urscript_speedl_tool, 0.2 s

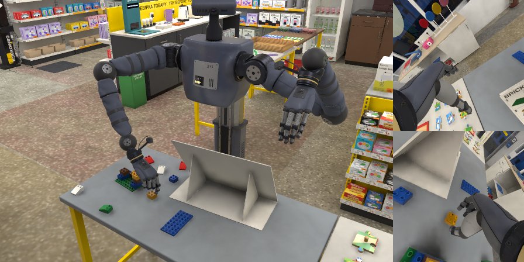R -211 861 1161, 0 100 0, 75 0 -66, 30, tips 15 15 124, 15 78 125, 6 43 74, -10 40 66, -21 39 59. L 276 464 907, 0 100 0, 56 0 83, 96, tips 15 12 123, 21 -106 124, 4 -106 125, -13 -107 122, -28 -104 102. Base. Camera 907, -1 45 89, 100 2 0

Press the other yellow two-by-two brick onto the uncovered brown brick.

speedl(in_tool([-0.001, 0.001, 0.052, 0.00, 0.00, 0.00]), a=5) # right
rq_move(190) # right
set_thumb([0.003, 0.026, -0.001]) # right
set_index([0.000, -0.022, 0.000]) # right
set_middle([0.000, 0.000, 0.000]) # right
set_ring([0.000, 0.000, 0.000]) # right
set_little([0.000, 0.000, 0.000]) # right
speedl(in_tool([0.000, 0.000, 0.000, 0.00, 0.00, 0.00]), a=5) # left
rq_move(0) # left
set_thumb([0.000, 0.000, 0.000]) # left
set_index([0.000, 0.000, 0.000]) # left
set_middle([0.000, 0.000, 0.000]) # left
set_ring([0.000, 0.000, 0.000]) # left
set_little([0.000, 0.000, 0.000]) # left
set_base([0.000, 0.000, 0.00])
